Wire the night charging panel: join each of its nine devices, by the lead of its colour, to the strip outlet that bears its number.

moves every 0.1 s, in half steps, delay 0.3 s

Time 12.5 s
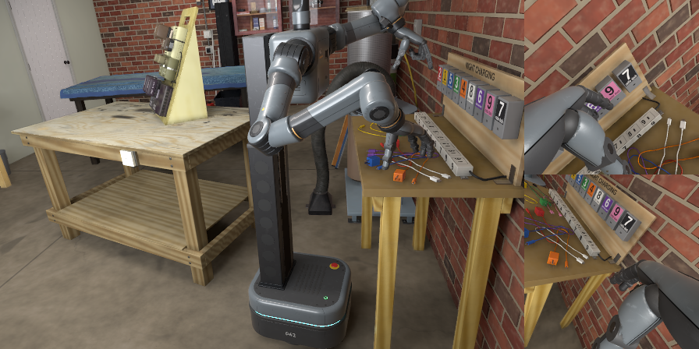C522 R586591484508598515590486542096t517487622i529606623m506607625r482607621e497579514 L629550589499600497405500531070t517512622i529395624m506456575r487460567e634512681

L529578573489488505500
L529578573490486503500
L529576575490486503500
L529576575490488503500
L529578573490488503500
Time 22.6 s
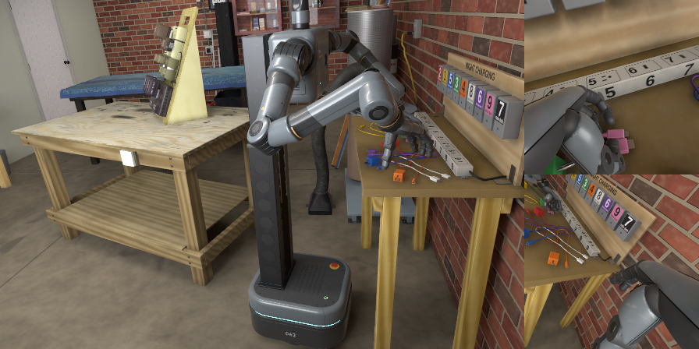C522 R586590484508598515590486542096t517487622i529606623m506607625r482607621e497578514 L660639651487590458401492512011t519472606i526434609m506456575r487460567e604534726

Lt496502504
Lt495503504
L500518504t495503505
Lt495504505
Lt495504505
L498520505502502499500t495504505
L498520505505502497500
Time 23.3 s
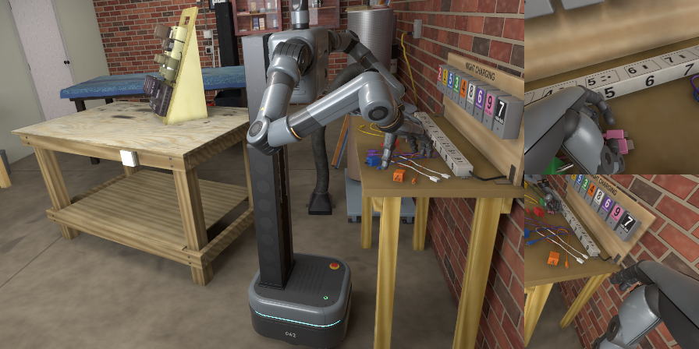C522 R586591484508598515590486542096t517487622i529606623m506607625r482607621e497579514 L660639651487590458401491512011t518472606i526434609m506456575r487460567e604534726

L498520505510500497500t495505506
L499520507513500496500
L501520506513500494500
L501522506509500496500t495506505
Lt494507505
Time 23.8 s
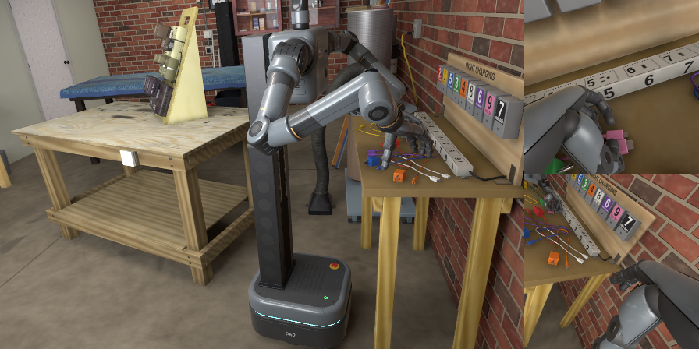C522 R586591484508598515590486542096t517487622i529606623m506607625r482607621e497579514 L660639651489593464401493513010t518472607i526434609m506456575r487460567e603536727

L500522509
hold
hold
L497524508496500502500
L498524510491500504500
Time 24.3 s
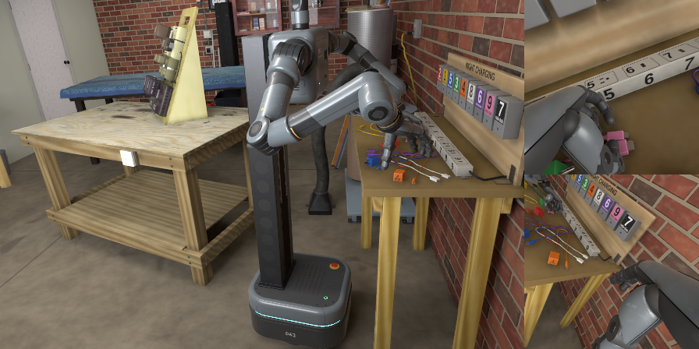C522 R586591484508598515590486542096t517487622i529606623m506607625r482607621e497579514 L661638651491594467401495513011t517473607i526434609m506456575r487460567e602537727

L497524508488500508500t495507505
L499524507488500508500
L499524507493500503500t495508505
hold
hold
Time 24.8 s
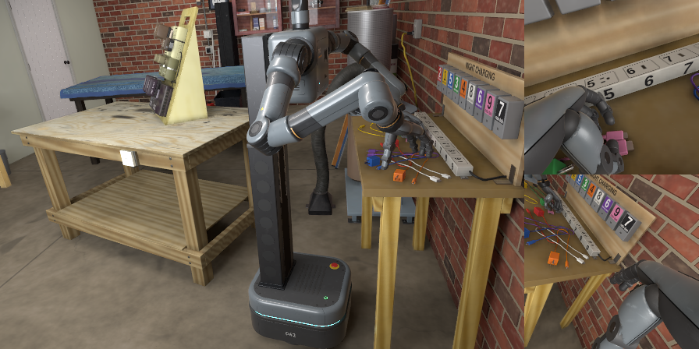C522 R586591484508598515590486542096t517487622i529606623m506607625r482607621e497579514 L660638651487591461401492513010t517472607i526434609m506456575r487460567e603535727

L497518508
L497512508
L498502505t495508504
L496494506
L496490506t497507502
L499490503t499503500
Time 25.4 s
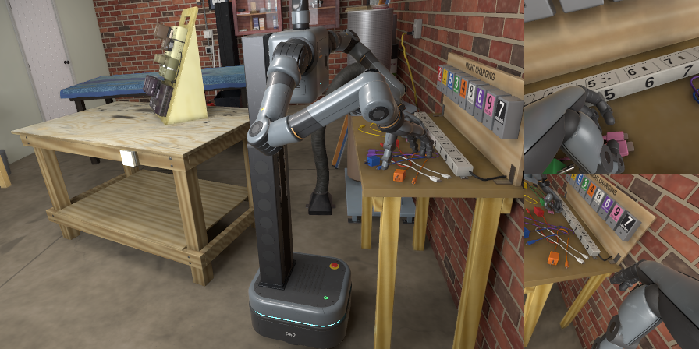C522 R586591484508598515590486542096t517487622i529606623m506607625r482607621e497579514 L661638651487590459401492513012t517473608i526434609m506456575r487460567e604533726

L500492500t502498498
Lt504494497
hold
hold
L502500495499500494500t501498499
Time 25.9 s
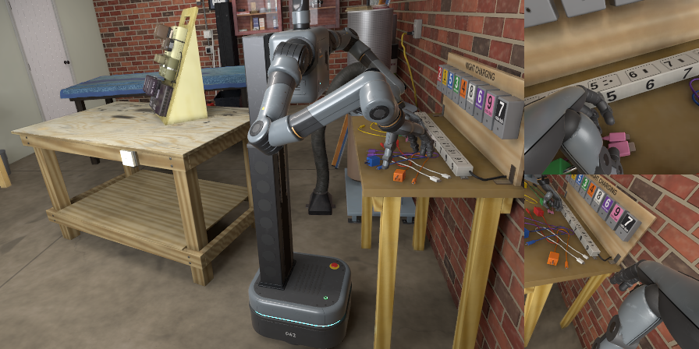C522 R586590484508599515590486542096t517487622i529606623m506607625r482607621e497579514 L660636652487590459401491513018t513479610i526434609m506456575r487460567e603532727

L504498489499500485500
L506498486500498473500
L513494485500498467500
L515494486500498467500e443578516
L513500489500498473500e437584513
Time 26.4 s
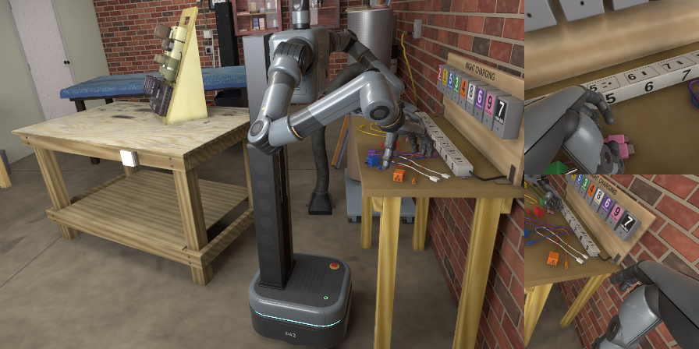C522 R587591484508599515590486542096t517487622i529606623m506607625r482607621e497579514 L661636651491591459401497513012t517474608i526434609m506456575r487460567e601534728

L505510497501498484500e453564505
L503514501e475538499
L502516499e488524497
L497514499e492516497
L496512500
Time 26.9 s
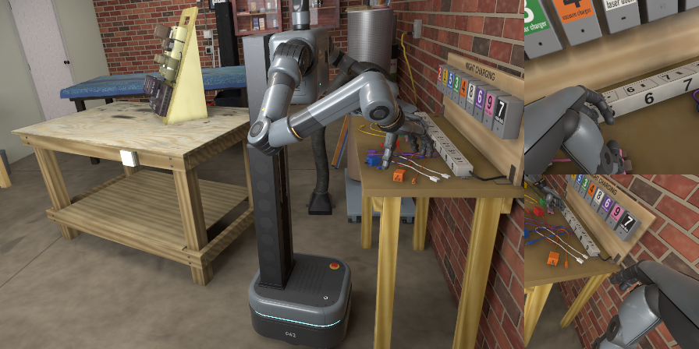C522 R586590484508599515590486542096t517487622i529606623m506607625r482607621e497579514 L664636648515590459403521512012t517473607i526434609m506456575r487460567e587553732

L495512503
L489512505e477516502
L481510507
L478510509t499504501
L478508510t499505502e470514506
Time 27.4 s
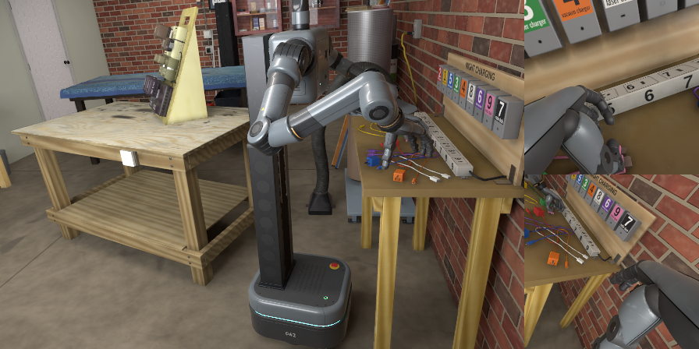C522 R586591484508598515590486542096t517487622i529606623m506607625r482607621e497579514 L664637648515590459403521512010t518471607i526434609m506456575r487460567e586554731

L482504509t498505502
L487498506t498505502
L493488503498500501500t498505502e489494505
L495478504497500504500e495482507
L490472511495502507500t499500500e501462511
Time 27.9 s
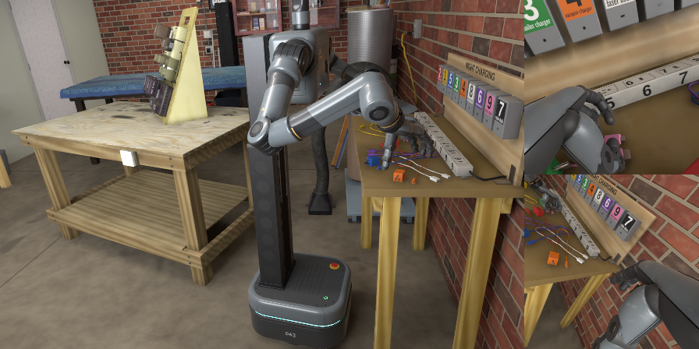C522 R586591484508598515590486542096t517487622i529606623m506607625r482607621e497579514 L660637650515590459403521511010t518472607i526434609m506456575r487460567e580556733

L482472518494502512500t500498499e505442515
L480478519494502512500e508444512
L485484514495502509500t501498499e506454508
L493492508e504472505
L497498504e503490501
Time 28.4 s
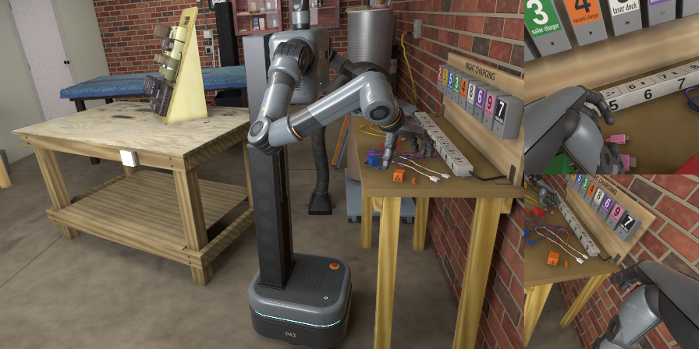C522 R587591484508599515590486542096t517487622i529606623m506607625r482607621e497579514 L657631653510589456402516511014t516475608i526434609m506456575r487460567e579548736

Le500500500
hold
hold
L500494500
L500488500
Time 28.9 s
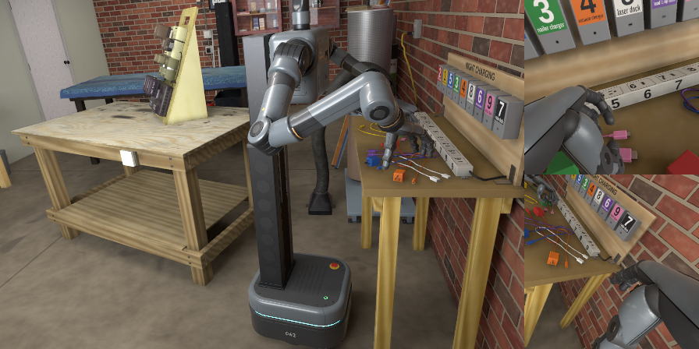C522 R587591484508599515590486542096t517487622i529606623m506607625r482607621e497579514 L654629655506589454402513512012t517473607i526434609m506456575r487460567e580542737

L500480500
L500474500
L500472500
L500472500
L500478500
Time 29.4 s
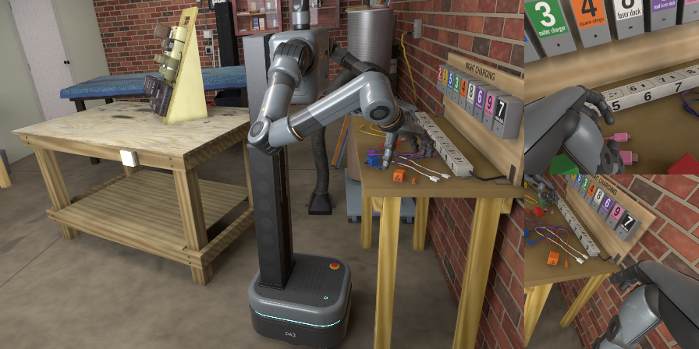C522 R587591484508599515590486542096t517487622i529606623m506607625r482607621e497579514 L654627655506589454402513512012t517473607i526434609m506456575r487460567e580539737

L499484498
L500492500
hold
hold
hold
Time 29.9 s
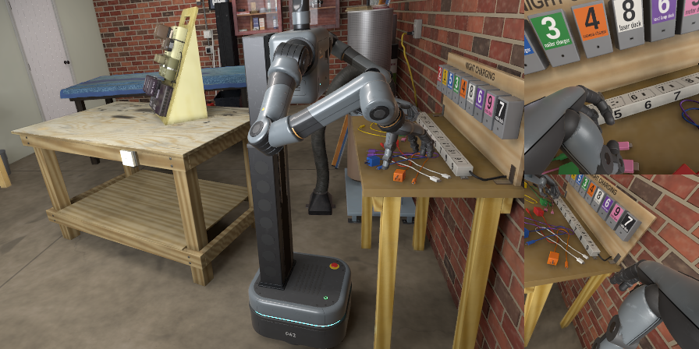C522 R587591484508599515590486542096t517487622i529606623m506607625r482607621e497579514 L654620655506589454402513512012t517473607i526434609m506456575r487460567e581533737

L499500498500502500500
L499502494499502503500
L497504488499502503500
L496506482499504503500
L492506479498506505500e523492493
L493506481498506505500e531484490
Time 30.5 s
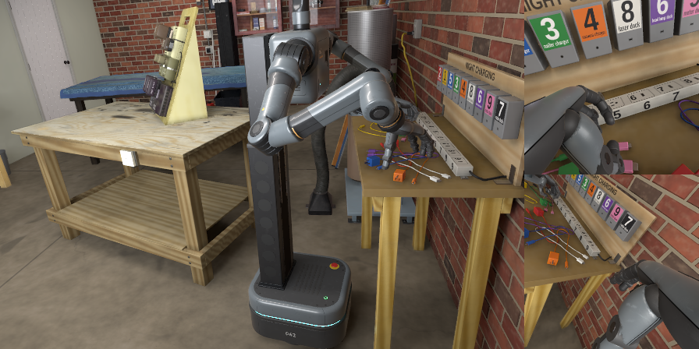C522 R586591484508599515590486542096t517487622i529606623m506607625r482607621e497579514 L654620654505589454402512513012t517473607i526434609m506456575r487460567e582532737

L494508483501506506500e532486489
L493508486501504506500e531482487
L496504491501504506500e531478485
L497504499503502507500e527474487
L501500506505500506500e524472486
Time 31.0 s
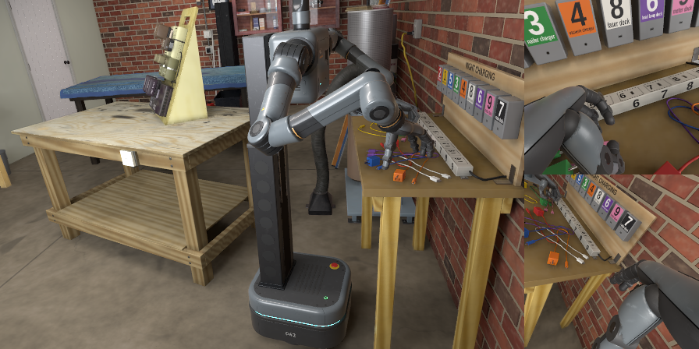C522 R587591484508599515590486542096t517487622i529606623m506607625r482607621e497579514 L652622649499588453402508517012t517473607i526434609m506456575r487460567e588531735

L503498512504500505500e517472489
L504498518503498505500e514472489
L507496519502496504500e511474490
L508496521504494503500e503476496
L505494520504494503500e499478498
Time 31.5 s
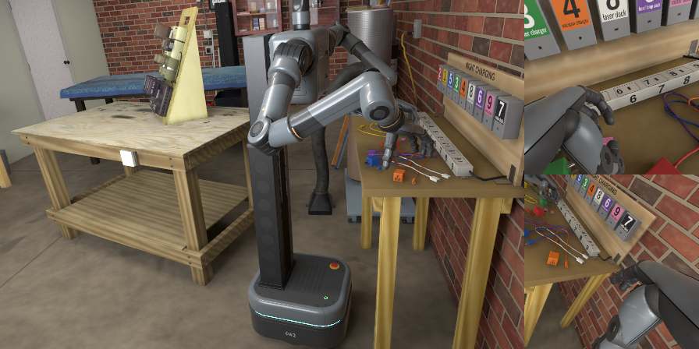C522 R587591484508599515590486542096t517487622i529606623m506607625r482607621e497579514 L652623649493589456402502519012t517473607i526434609m506456575r487460567e594524732

L504494518501494502500e502482495
L504496513
L504496509501498502500
hold
hold
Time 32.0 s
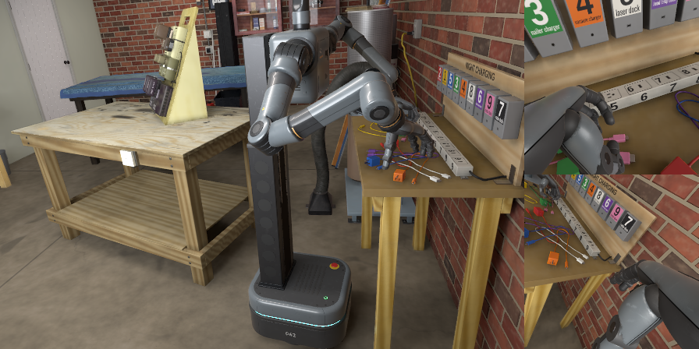C522 R587591484508599515590486542096t517487622i529606623m506607625r482607621e497579514 L653622655493590457401499514012t517473607i526434609m506456575r487460567e595517730

hold
L504508498
L506518495501500502500
L512532492502500504500
L519542489502502504500
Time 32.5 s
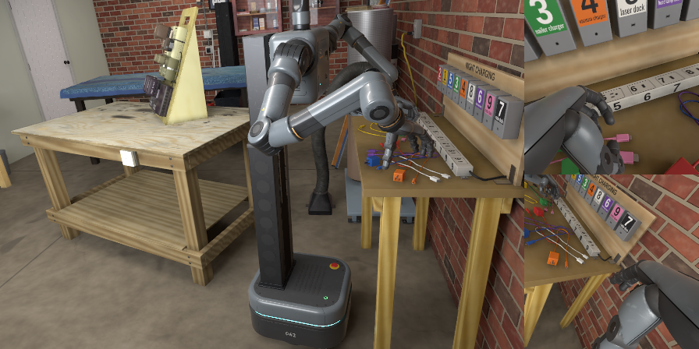C522 R587591484508599515590486542096t517487622i529606623m506607625r482607621e497579514 L654622656492590457401498513012t517473607i526434609m506456575r487460567e596517730

L521548488501502506500
L521550488501502506500
L515544490502500504500
L511536495502500504500
L506528499
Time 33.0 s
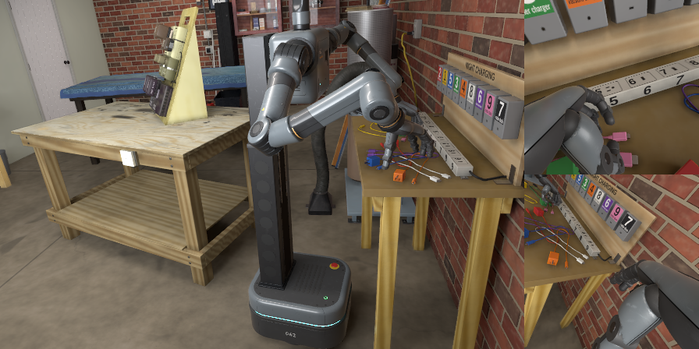C522 R587591484508599515590486542096t517487622i529606623m506607625r482607621e497579514 L657631653488590458401494514012t517473607i526434609m506456575r487460567e602525728

L504520500
L500516500
L499516503
Lt498502502
hold
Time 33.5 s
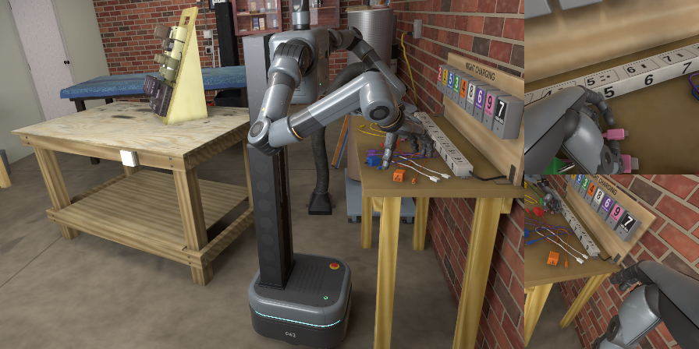C522 R586591484508599515590486542096t517487622i529606623m506607625r482607621e497579514 L660639651486590459401491515011t518472606i526434609m506456575r487460567e607531724

hold
Lt497503503
Lt497503504
L497514504504500498500t496503504
L497514504507500497500t496504504
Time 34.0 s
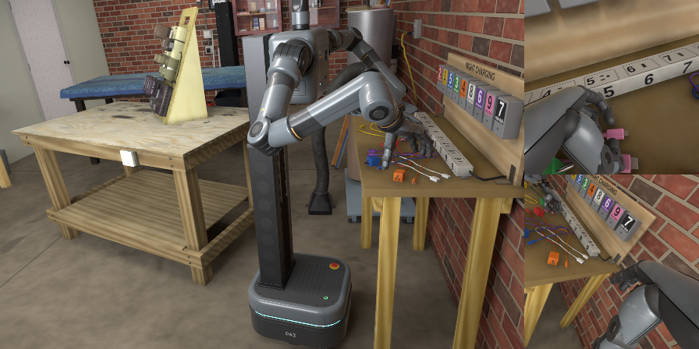C522 R586591484508598515590486542096t517487622i529606623m506607625r482607621e497579514 L660640651486590459401491515010t519472605i526434609m506456575r487460567e607531724

L498516505511500495500t496504504
L499516507510500493500t496505504
L499516507506500495500t496505504
Lt496506504
L499518507502500499500
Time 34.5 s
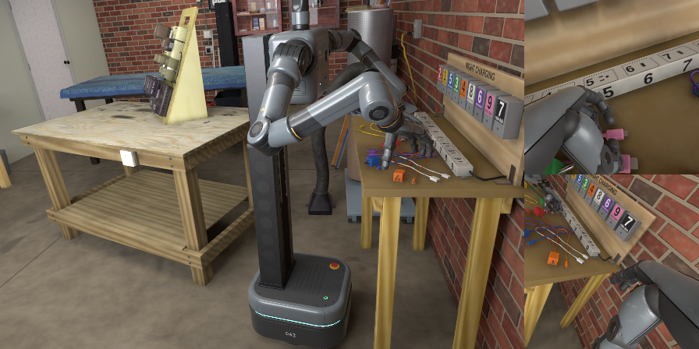C522 R586591484508598515590486542096t517487622i529606623m506607625r482607621e497579514 L660639651487592463401492514010t518472607i526434609m506456575r487460567e606533725

hold
L496518506
L496518506498500501500
L496520506493500503500
L496520506491500504500
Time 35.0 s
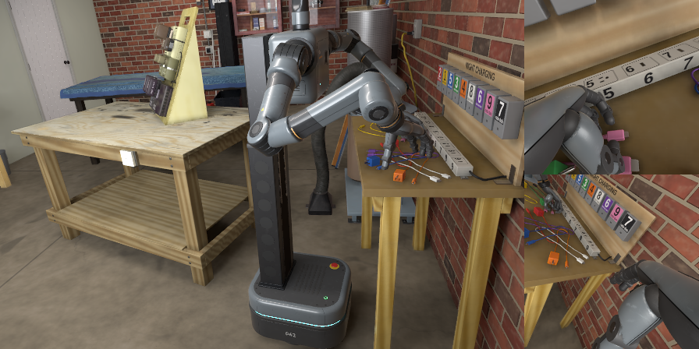C522 R586591484508598515590486542096t517487622i529606623m506607625r482607621e497579514 L661639651489593466401493514012t518473608i526434609m506456575r487460567e605533725

L496518506490500503500
L498518505492500502500
Lt496506502
hold
hold
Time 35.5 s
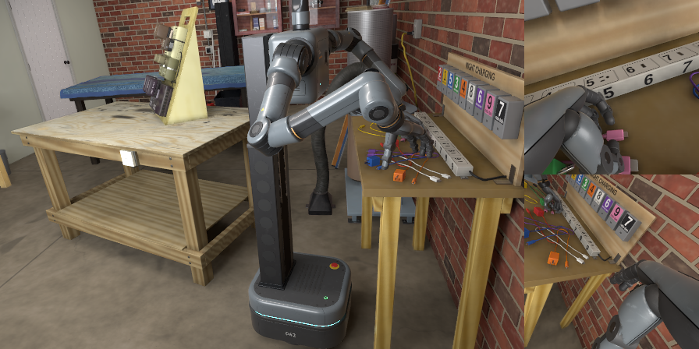C522 R586591484508598515590486542096t517487622i529606623m506607625r482607621e497579514 L660639651486591460401491515011t517473608i526434609m506456575r487460567e607532725

L496514506
L497508508t497505503
L498500510
L501494511
L503492512
L503492512t500500499
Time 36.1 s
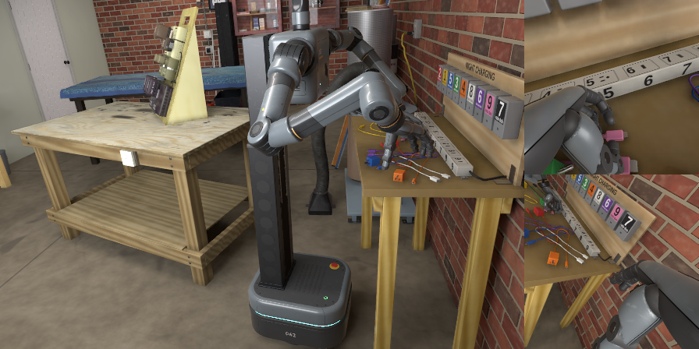C522 R586591484508598515590486542096t517487622i529606623m506607625r482607621e497579514 L660639651485590459402491515012t516474608i526434609m506456575r487460567e607531724

Lt502497498
Lt503496498
hold
Lt501498499
hold
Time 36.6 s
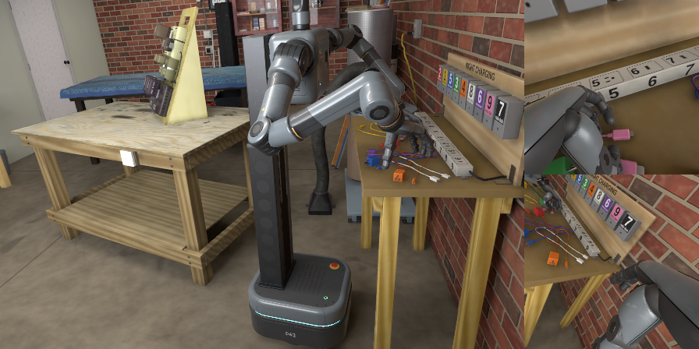C522 R587590484508599515590486542096t517487622i529606623m506607625r482607621e497579514 L661638653486590459401491515015t515477609i526434609m506456575r487460567e607528724

L501504497
L499510494498500501500
L498514492496502502500
L498516492496502502500
L500514496
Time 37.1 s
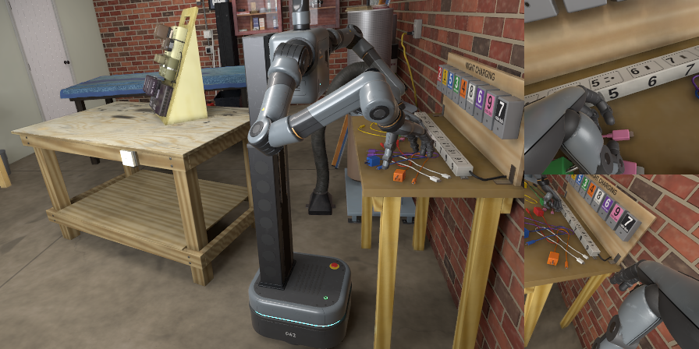C522 R586590484508599515590486542096t517487622i529606623m506607625r482607621e497579514 L661638653486590459401491515012t517474607i526434609m506456575r487460567e607529724

L497514499t500500501
hold
L500512504t499501502
hold
Lt498502502
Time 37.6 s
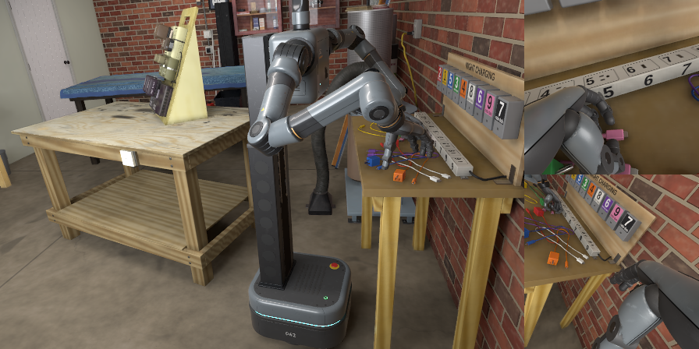C522 R586591484508598515590486542096t517487622i529606623m506607625r482607621e497579514 L660640651485589457402490516011t518472606i526434609m506456575r487460567e610530722

Lt498499501i500502500
L501510506t498496500i499505500
L500506509
Lt498497500i499505500
Li499505500
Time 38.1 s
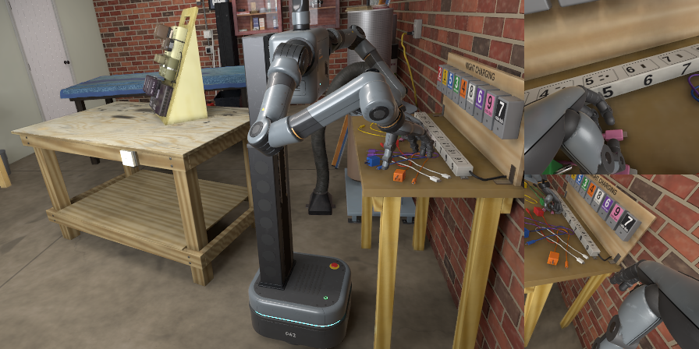C522 R586591484508598515590486542096t517487622i529606623m506607625r482607621e497579514 L660640651484589457402490516009t519471607i526436609m506456575r487460567e610530722

Li500505500
Lt498498500i499505500
Lt499502500i500501500
Lt499499499i500502498m500500499r500500499
Lt500496498i500504497m500500497r500500497
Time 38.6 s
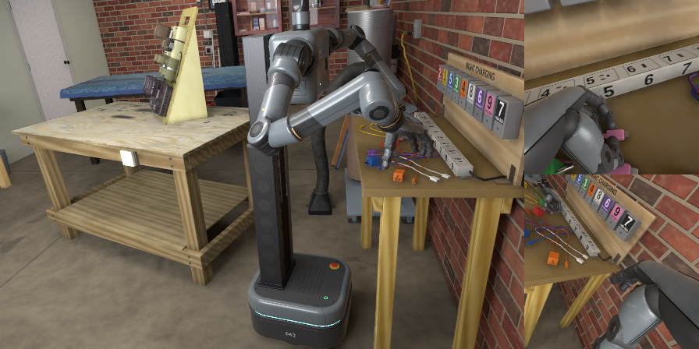C522 R586591484508598515590486542096t517487622i529606623m506607625r482607621e497579514 L660640651484589457402490516003t519468607i525442609m506456575r487460567e610529722

Lt500494498i500505497
L500504504m500500497r500500497
Lt499493498i499506497m500500497r500500497
Lm500500497r500500497
Li499507497m500500497r500500497
Lt500496498i500504498m500500499r500500499
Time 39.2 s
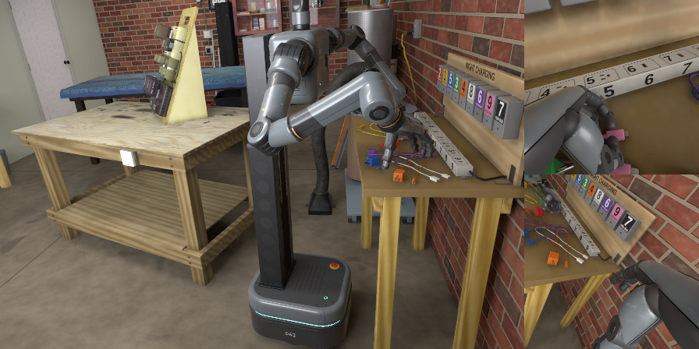C522 R586591484508598515590486542096t517487622i529606623m506607625r482607621e497579514 L660640651485589457402490516002t519468607i525443608m506456572r487460564e610530722

Lt500499500i500501500m500500501r500500501
Lt500501500i500499500m500500502r500500502
Lt500502500i500498500
Lt500503500i500497500
Lt499504500i500497500
Lt499507502i501493500m500500501r500500501
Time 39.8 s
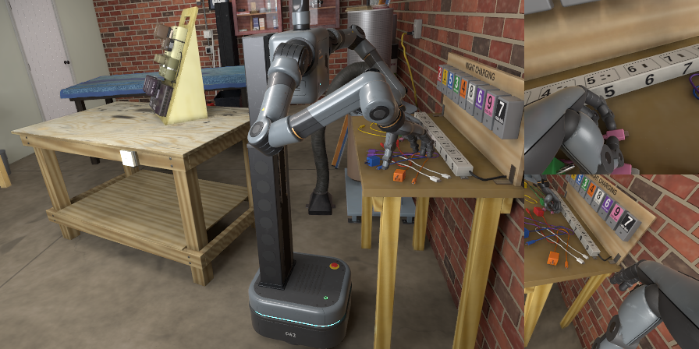C522 R586591484508599515590486542096t517487622i529606623m506607625r482607621e497579514 L661640652485589457402491516003t519469607i525443609m506456570r487460562e610529722

Lt498507501m500500503r500500503
Lt497507501r500500503
Lm500500503r500500503
Lt497504501
hold
